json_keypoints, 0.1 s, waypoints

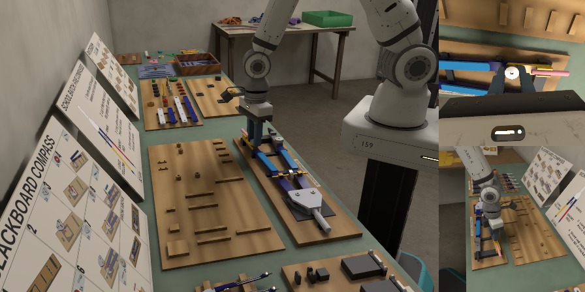R 279 -332 49, 0 0 -100, -52 -85 0, 26. Base. Camera 1147 132 511, -74 -50 -44, -55 83 -1
{"arm": {"points": [279.2, -331.9, 169.4, 291.1, -312.3, 49.4, 267.3, -351.3, 49.4]}, "base": [0.0, 0.0, 0.000]}

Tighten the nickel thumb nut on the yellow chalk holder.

{"arm": {"points": [279.3, -332.0, 170.1, 293.0, -309.0, 50.1, 265.5, -354.7, 50.1]}}
